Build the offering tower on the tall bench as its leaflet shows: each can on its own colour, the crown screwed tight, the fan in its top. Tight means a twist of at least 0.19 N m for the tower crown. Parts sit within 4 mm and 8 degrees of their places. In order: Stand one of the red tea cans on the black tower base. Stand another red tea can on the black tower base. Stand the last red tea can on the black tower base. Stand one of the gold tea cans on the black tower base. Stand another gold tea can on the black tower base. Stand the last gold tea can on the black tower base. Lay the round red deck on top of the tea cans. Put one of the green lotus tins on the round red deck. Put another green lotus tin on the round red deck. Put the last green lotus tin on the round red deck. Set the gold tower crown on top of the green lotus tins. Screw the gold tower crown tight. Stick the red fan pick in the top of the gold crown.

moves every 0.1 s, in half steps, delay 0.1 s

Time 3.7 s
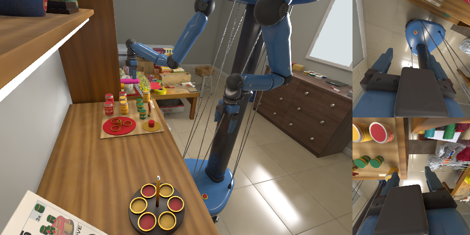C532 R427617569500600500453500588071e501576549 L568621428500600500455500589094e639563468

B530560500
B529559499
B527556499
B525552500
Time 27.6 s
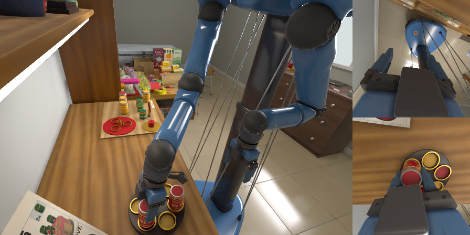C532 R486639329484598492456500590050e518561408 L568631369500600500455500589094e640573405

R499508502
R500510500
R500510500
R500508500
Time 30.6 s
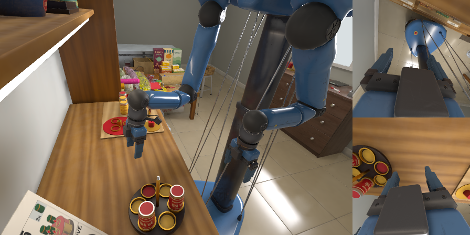C532 R464630390490599492444500583070e521590453 L568631369500600500455500589094e640573405

R464502606502492497500
R464502606501492498500
R464500606503494499500
R466500607503494499500
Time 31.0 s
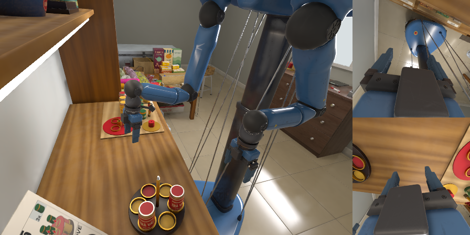C532 R456630413492599493439501579070e523592463 L568631369500600500455500589094e640573405

R467502605503494499500
R466502604503494499500
R464500606504494498500
R464500606504494498500
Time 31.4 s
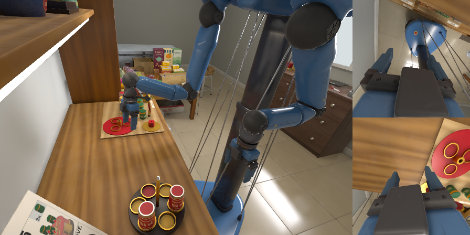C532 R449630436493600493435501576070e524593469 L569631369500600500455500589094e640573405

R464500606503494499500
R463502607503494499500
R463502607503494499500
R464500606504494498500
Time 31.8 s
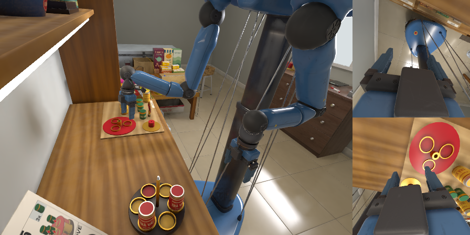C532 R441630460495600494432501573070e521592472 L568631369500600500455500589094e640573405

R463500605504494498500
R462500606503494499500
R463500607504494501500
R463500607504492501500
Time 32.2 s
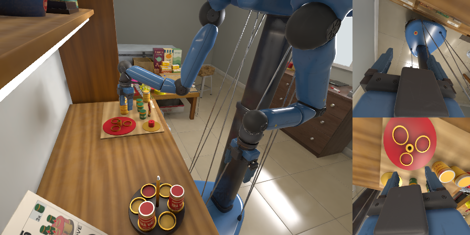C532 R434631483497600495428501570070e513590477 L568631369500600500455500589094e640573405

R462500606503492499500
R463500605504494498500
R462500606504494498500
R462502606503494499500
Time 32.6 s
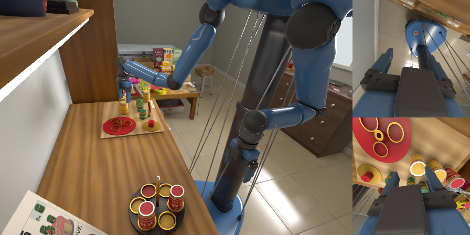C532 R426631506498600497424501565070e503586485 L569631369500600500455500589094e640573405

R461502604503494499500
R464500599503494499500
R467500591503494499500
R472502572504494501500
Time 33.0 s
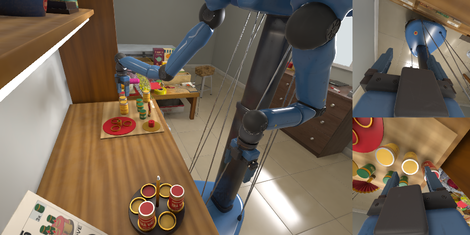C532 R418631529499600498421501562070e491577497 L568631369500600500455500589094e640573405

R479504553504494501500
R487506535503494499500
R491506521
R495504511502498501500
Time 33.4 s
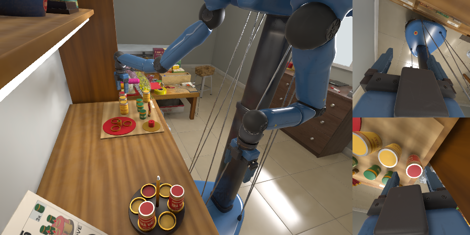C532 R413633542500600499418501558070e484569504 L568631369500600500455500589094e640573405

R498500503
hold
hold
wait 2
R500500500
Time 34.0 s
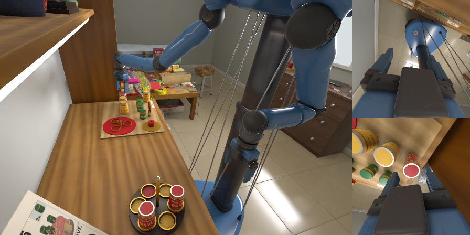C532 R413633543500600500418500557070e483568505 L568631369500600500455500589094e640573405

R498502499
hold
hold
hold
R502512501
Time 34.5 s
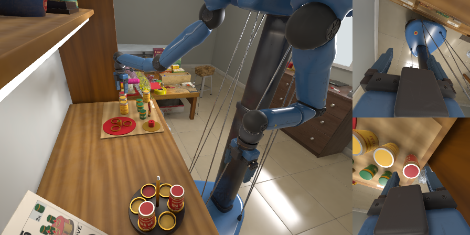C532 R412633543500600500418500557070e483568505 L568631369500600500455500589094e640573405

R502528501
R501538503
R501542503
R502534501
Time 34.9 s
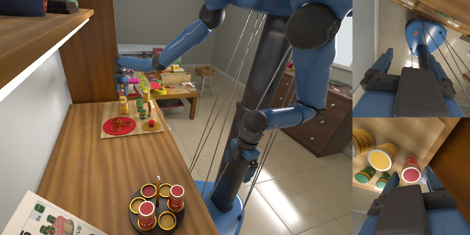C532 R413640543500600500418500557070e482567506 L568631369500600500455500589094e640573405

R501520498
hold
R500502500
R500500500500500500467
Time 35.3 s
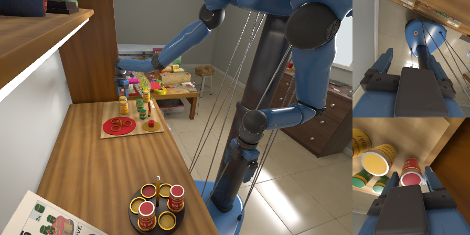C532 R413644543500600500418500557070e481566506 L568631369500600500455500589094e640573405

hold
R500500500
hold
R500500500
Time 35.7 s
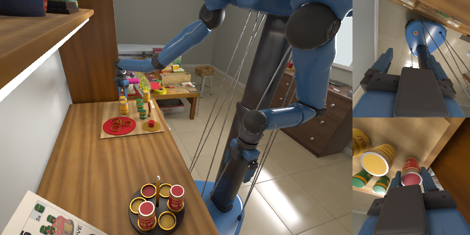C532 R413644543500600500418500557050e481566506 L568631369500600500455500589094e640573405

hold
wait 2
R500486500
R500468500
R499440497502500501500
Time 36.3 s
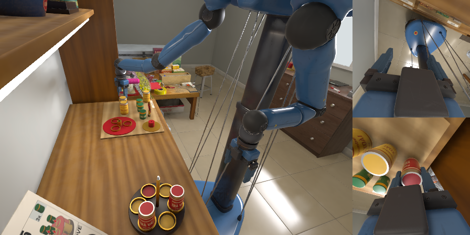C532 R413643543500600500418500557049e481566506 L568631369500600500455500589094e640573405

R503416492502500504500
R506408480502500504500
R510414466502500504500
R516438446502500504500
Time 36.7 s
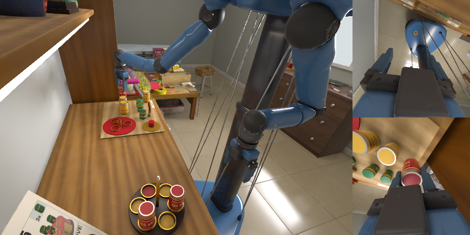C532 R413627541497600501418497557049e485571503 L568631369500600500455500589094e640573405

R521464428501500503500
R527484410501500503500
R533494398499498504500
R537500393
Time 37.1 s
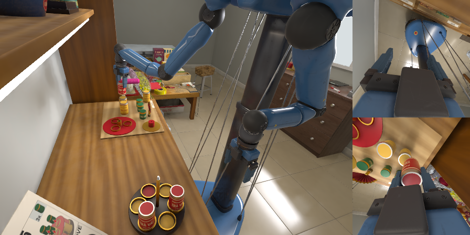C532 R417618527494600503418493557049e492579494 L568631369500600500455500589094e640573405

R537500395498500503500
R537500395
R537502395498500503500
R537502395
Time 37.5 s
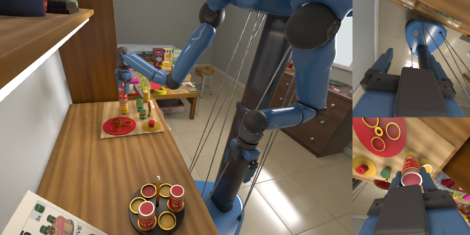C532 R426618503491600503418491557049e504586484 L568631369500600500455500589094e640573405

R538502394496500502500
R538502394
R540502395497498501500
R540502395494498501500
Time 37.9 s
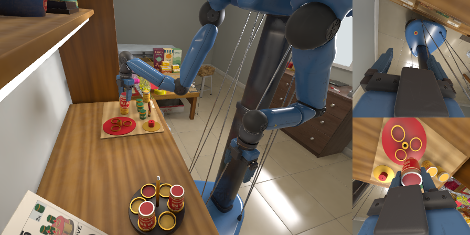C532 R434618481489599501418490557049e514591476 L568631369500600500455500589094e640573405

R540504395
R540504395496500499500
R540504395496500499500
R540504395494500498500
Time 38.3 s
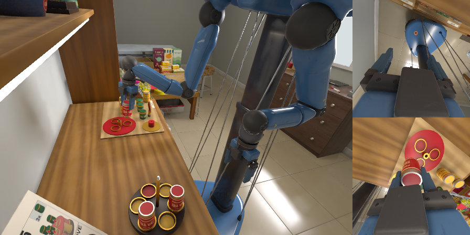C532 R443619458489599499418491557049e522592471 L568631369500600500455500589094e640573405

R541504393
R541504393497498498500
R540506395495498497500
R540506395496500495500
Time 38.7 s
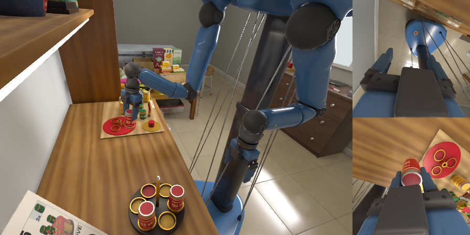C532 R452620435490599496418493557049e525593468 L568631369500600500455500589094e640573405

R542506396498500496500
R542508396498498496500
R542508396498498496500
R542508396499500494500
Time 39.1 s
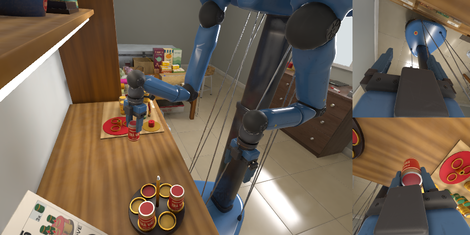C532 R461622412492600495417497556049e523592462 L568631369500600500455500589094e640573405

R542512396
R542514396501500496500
R542514396501500496500
R543518397501500496500
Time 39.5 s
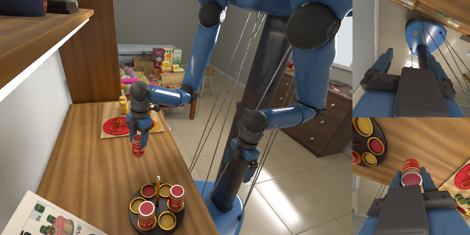C532 R470624390496600496417499556049e521589452 L568631369500600500455500589094e640573405

R544522400
R540528406502498497500
R536532419
R528534439502500497500
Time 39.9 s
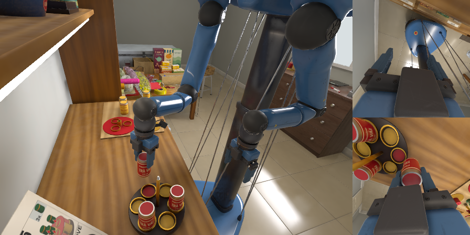C532 R479629369498600497417500556049e519584439 L568631369500600500455500589094e640573405

R519534460
R510530478501500498500
R505524492503500499500
R501512498
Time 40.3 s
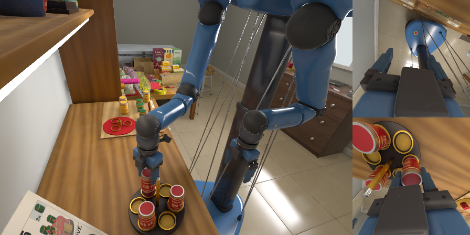C532 R483637359500600499417500556049e518580431 L568631369500600500455500589094e640573405

hold
R500498500
hold
hold
hold
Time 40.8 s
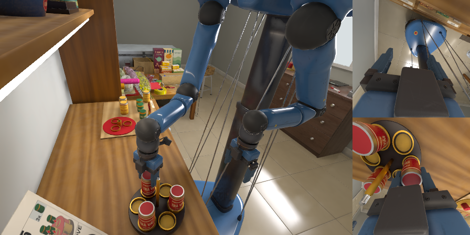C532 R483639359500600500417500556049e518580431 L568631369500600500455500589094e640573405

R500500500
R500504500
R500508500
R502510501
R502510501
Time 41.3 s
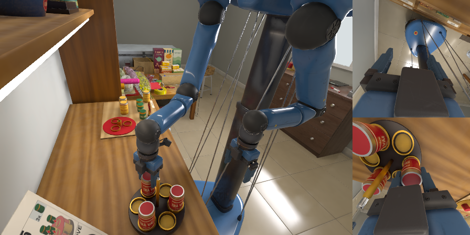C532 R483640359500600500417500556049e518580431 L568631369500600500455500589094e640573405

R500508500
R500508500498500499514
R500504500498500499513
hold
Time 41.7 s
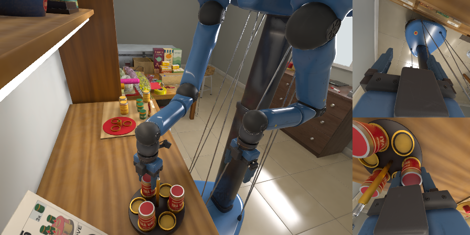C532 R483642359500600500417501556049e518580431 L568631369500600500455500589094e640573405

hold
hold
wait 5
R502500501
hold
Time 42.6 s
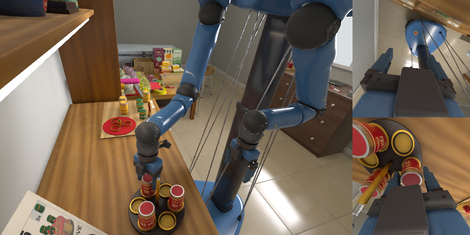C532 R483642359500600499417501556062e518580431 L568631369500600500455500589094e640573405

hold
hold
R500484500
R500470500
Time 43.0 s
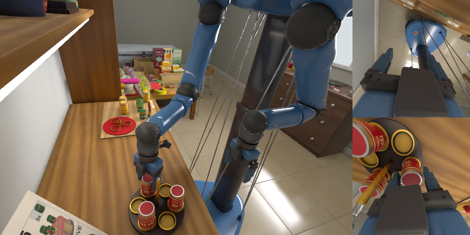C532 R484642359500600500417501556062e518580431 L568631369500600500455500589094e640573405

R498456506
R494450517502498501509
R483460544
R473476571500496500500
